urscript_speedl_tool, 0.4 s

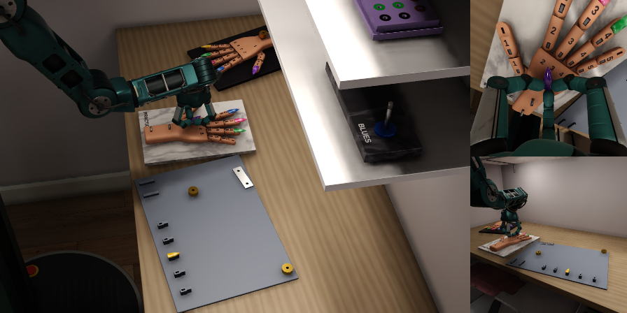R -113 1336 1418, -7 100 0, 28 2 -96, 10, tips 0 -16 136, 12 7 136, -9 5 136. Base. Camera 1389, 0 72 70, 100 0 0

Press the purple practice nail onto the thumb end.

speedl(in_tool([0.069, -0.197, 0.023, 0.01, -0.03, -0.21]), a=5)
rq_move(255)
set_thumb([0.000, 0.000, 0.000])
set_index([0.000, 0.000, 0.000])
set_middle([0.000, 0.000, 0.000])
set_base([0.000, 0.000, 0.000])
